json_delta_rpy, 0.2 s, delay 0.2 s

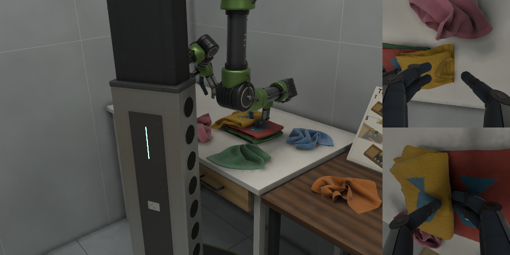R 437 -157 844, 16 40 -90, -34 -83 -43, 17, tips 0 -17 143, 12 17 145, -12 18 145. L 413 45 952, 13 -17 -98, 50 86 -8, 50, tips 0 35 146, 12 -33 147, -12 -33 147. Base. Camera -1097 -645 1479, 82 43 -38, 45 -89 -5

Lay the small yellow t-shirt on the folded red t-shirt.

{"right": {"grip": 0.01, "thumb": {"thumb_x": 0.0, "thumb_y": -5.8, "thumb_z": 3.2}, "index": {"index_x": 0.0, "index_y": 3.6, "index_z": 2.5}, "middle": {"middle_x": 0.0, "middle_y": 3.2, "middle_z": 2.3}}, "left": {"grip": 0.39}}
